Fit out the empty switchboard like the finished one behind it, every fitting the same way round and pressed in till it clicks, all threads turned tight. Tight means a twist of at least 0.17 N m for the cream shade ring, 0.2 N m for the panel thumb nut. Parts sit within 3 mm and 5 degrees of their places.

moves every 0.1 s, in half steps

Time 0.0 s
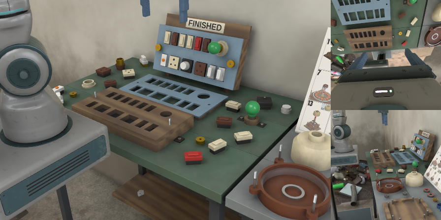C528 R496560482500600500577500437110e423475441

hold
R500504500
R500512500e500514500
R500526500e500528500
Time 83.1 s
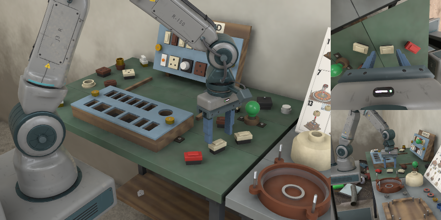C528 R528632454499600500419499441059e457523454

R495516496500502500500
R498518497
R500518500
R500516500
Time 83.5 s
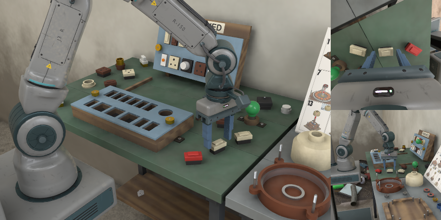C528 R528636453499600500419499442059e458524454

R500512500
hold
hold
hold
R500500500500500500472
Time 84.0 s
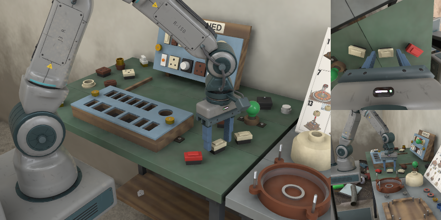C528 R528637453499600500419499442059e459524454

hold
hold
hold
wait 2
R498478504
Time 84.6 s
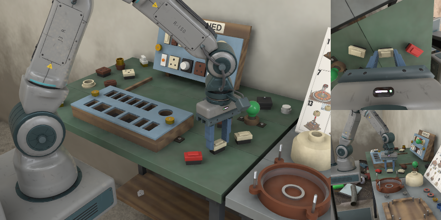C528 R528637453499600500419499442043e459525454

R490458510
R469442530500498500500
R447438549500496500500
R428442567500492500500
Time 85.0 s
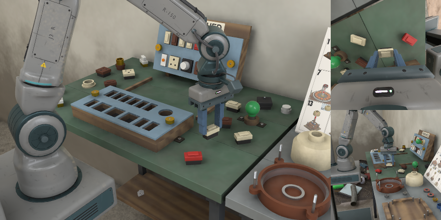C528 R522626459499600500420500441043e449520452

R415454576500492500500
R409466582500492500500
R406472586500490500500
R406478586501490502500
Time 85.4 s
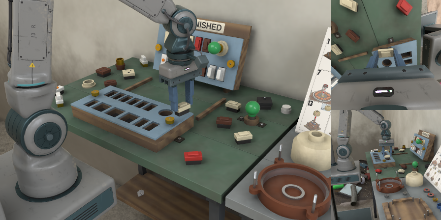C528 R503618476500600500424500435043e433516446

R406482586501490502500
R406488589501490502500
R406492589501488502500
R406496589500488500500
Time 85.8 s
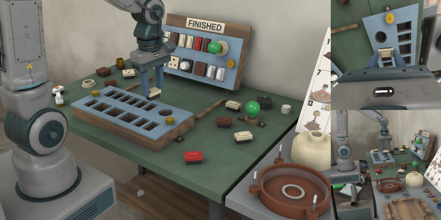C528 R483615494500600500429500430043e425515443

R406500589500490500500
R405506587501492502500
R408512585501492502500
R414518579501492502500
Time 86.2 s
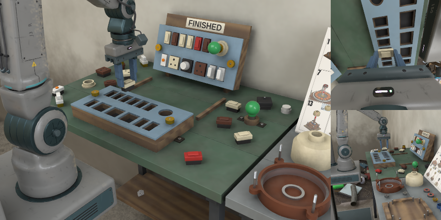C528 R463616512500600499434500425043e424515446

R425524571501492502500
R445528552
R463530535502498499500
R480524521502498499500
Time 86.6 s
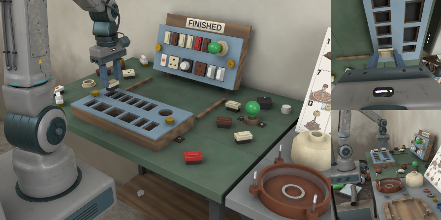C528 R451622523500600500437500423043e426516454

R491518508
R499510503
hold
R502502499
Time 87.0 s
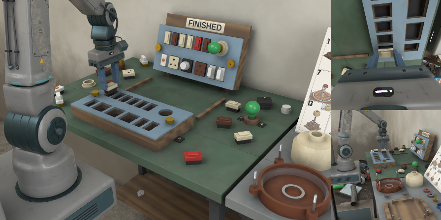C528 R450625525500600500437500422043e426516456

hold
hold
hold
R500502500
R502506499
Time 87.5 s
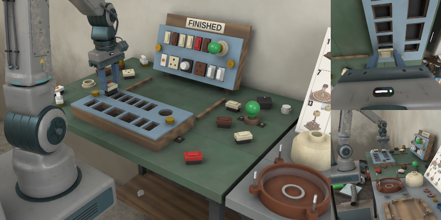C528 R450625525500600500437500422043e426516456

R502510499
R502512499
R500512500
R500510500
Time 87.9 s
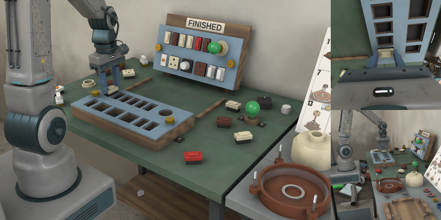C528 R450628524500600500437500422043e427517458

R500510500
R502512499
R502514499
R502518499
